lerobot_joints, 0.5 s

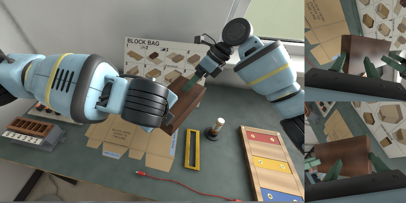R joints 86 27 -41 82 82 -102 -9, 566 -145 216, -5 47 -88, 79 -52 -33, 80. L joints 116 16 -93 122 56 -84 154, 438 -32 213, 53 -21 -82, 56 -64 52, 53. Torso joints 435. Base. Head 0 49. Camera 176 0 564, 66 0 -75, 0 -100 0
{"right_j1.pos": 86.1, "right_j2.pos": 27.1, "right_j3.pos": -41.4, "right_j4.pos": 82.0, "right_j5.pos": 82.2, "right_j6.pos": -101.9, "right_j7.pos": -8.5, "right_grip.pos": 73, "left_j1.pos": 115.8, "left_j2.pos": 16.0, "left_j3.pos": -93.2, "left_j4.pos": 121.8, "left_j5.pos": 56.0, "left_j6.pos": -83.9, "left_j7.pos": 154.3, "left_grip.pos": 48, "t1.pos": 435.3, "forward.pos": 0.0, "left.pos": 0.0, "turn_left.pos": 0.0, "pan.pos": -0.1, "tilt.pos": 48.7}

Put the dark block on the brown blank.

{"right_j1.pos": 85.8, "right_j2.pos": 26.6, "right_j3.pos": -41.2, "right_j4.pos": 82.0, "right_j5.pos": 83.6, "right_j6.pos": -102.2, "right_j7.pos": -8.7, "right_grip.pos": 71, "left_j1.pos": 115.6, "left_j2.pos": 16.2, "left_j3.pos": -93.3, "left_j4.pos": 121.8, "left_j5.pos": 53.9, "left_j6.pos": -83.0, "left_j7.pos": 154.5, "left_grip.pos": 46, "t1.pos": 435.5, "forward.pos": 2.1, "left.pos": 21.3, "turn_left.pos": 1.0, "pan.pos": -0.1, "tilt.pos": 48.7}
